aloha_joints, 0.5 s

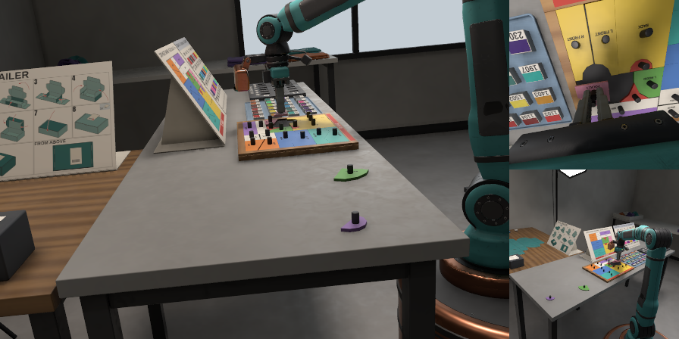R joints 20 1 109 0 69 -37, 613 -204 61, 0 0 -100, -29 96 0, 11. Camera 378 1248 331, 21 -93 -30, -98 -19 -9
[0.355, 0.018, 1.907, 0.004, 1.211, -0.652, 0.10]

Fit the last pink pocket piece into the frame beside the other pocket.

[0.355, 0.031, 1.933, 0.004, 1.171, -0.653, 0.07]
